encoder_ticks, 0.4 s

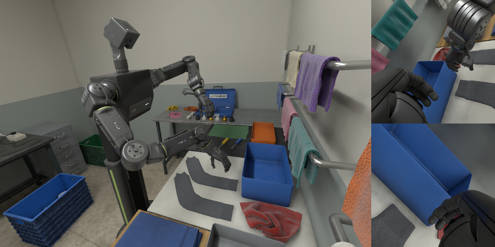R joints 46 22 -69 90 18 -71 61, 552 -38 926, 0 0 -100, 100 8 0, 45, tips 13 11 104, 18 68 106, 3 68 105, -10 69 102, -23 70 92. L joints 117 58 -124 133 65 -44 48, 434 140 1121, 0 0 -100, -80 61 0, 44, tips 13 -11 104, 18 -68 106, 3 -68 105, -10 -68 102, -23 -70 92. Torso joints 856. Base. Camera 701 -718 1447, -38 84 -38, 92 38 -9
2571,2298,1261,3073,2254,1240,2742,45,13,11,104,18,68,106,3,68,105,-10,69,102,-23,70,92,3379,2712,634,3561,2789,1546,2594,44,13,-11,104,18,-68,106,3,-68,105,-10,-68,102,-23,-70,92,856,0,0,2048

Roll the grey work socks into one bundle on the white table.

2563,2255,1254,3005,2224,1263,2760,45,13,10,104,18,67,106,3,69,105,-10,68,102,-23,70,92,3174,2735,625,3548,2569,1630,2586,45,13,-10,104,18,-68,106,3,-69,105,-10,-68,102,-23,-70,92,856,0,0,2048
